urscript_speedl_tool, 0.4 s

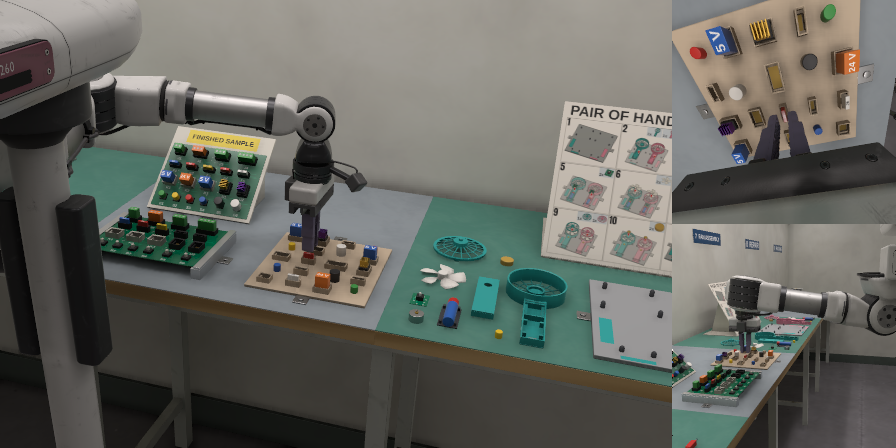R -19 578 1189, -1 100 0, -28 0 -96, 13. Camera 1427, 2 41 91, 100 -5 0

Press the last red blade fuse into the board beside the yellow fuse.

speedl(in_tool([0.000, 0.000, 0.039, 0.00, 0.00, 0.00]), a=5)
rq_move(225)
